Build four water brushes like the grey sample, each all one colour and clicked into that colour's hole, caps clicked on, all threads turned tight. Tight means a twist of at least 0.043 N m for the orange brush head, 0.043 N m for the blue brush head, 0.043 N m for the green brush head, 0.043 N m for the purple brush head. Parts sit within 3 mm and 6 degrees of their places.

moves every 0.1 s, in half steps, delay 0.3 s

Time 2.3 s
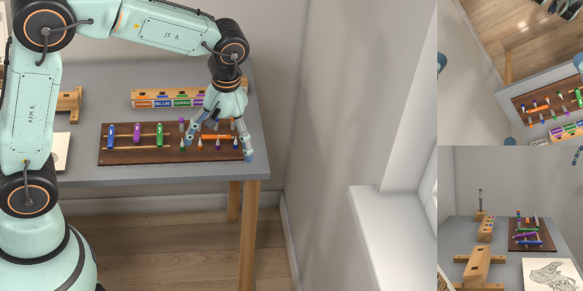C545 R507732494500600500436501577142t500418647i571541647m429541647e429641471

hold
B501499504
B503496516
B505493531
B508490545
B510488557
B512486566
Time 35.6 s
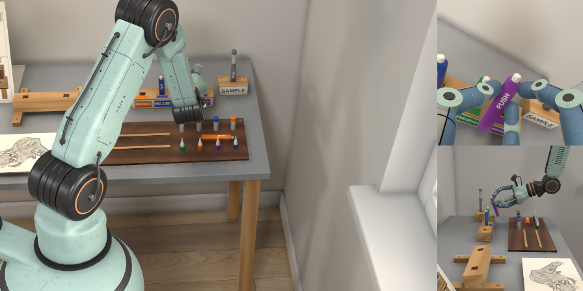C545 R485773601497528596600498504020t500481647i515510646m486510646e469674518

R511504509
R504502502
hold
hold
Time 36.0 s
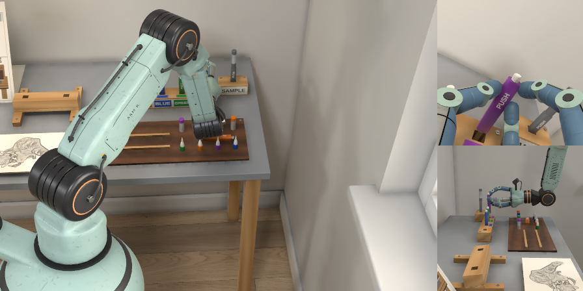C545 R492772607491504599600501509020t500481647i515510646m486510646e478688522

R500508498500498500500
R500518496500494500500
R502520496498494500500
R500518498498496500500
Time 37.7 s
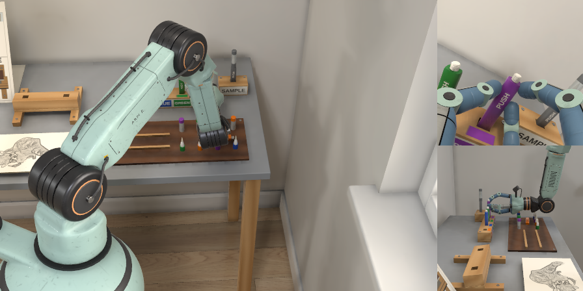C545 R492779607487503599599500513020t500481647i515510646m486510646e481696524

R498522500482500499500t500520490i482487488
R500524502488500499500t500521489i488487491m512487491
R500526500492500499500i490487493m508487493
R500530500t500520490m507486493
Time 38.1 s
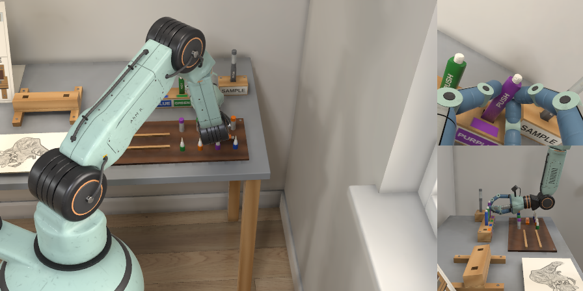C545 R492782606487514598599500514011t500481646i507509642m494509642e481692523

R500526500i490487492
R500520500
R500516500i486488489m511488490
R500508500
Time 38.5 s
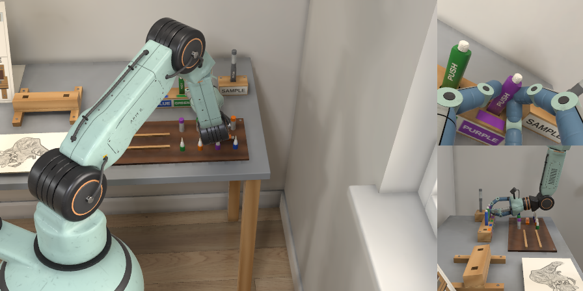C545 R492785607486518597599500514011t500481646i508508643m495509642e481693523

R500502500
R500498500
R500496500
R500496500
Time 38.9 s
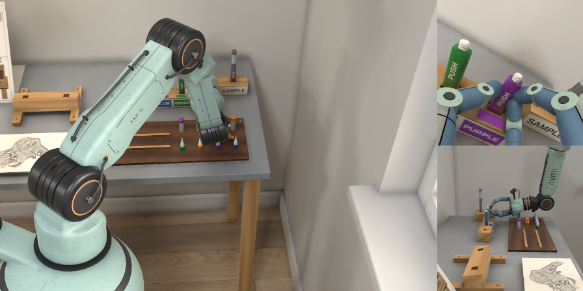C545 R492785606486518597599501514011t500481646i507508643m495509642e481694523

Ri488488490m513487489
hold
hold
Rt500510496i494493496m507493495
Rt500501500i499500500m501500500
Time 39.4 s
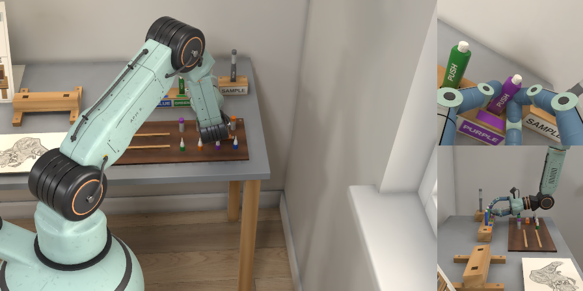C545 R492785606486519597599500514011t500482646i506509642m494509643e480692523

Rt500498500i502501500m498501500
Rt500498500i502501500m498501500
Rt500499499
hold
R500500500
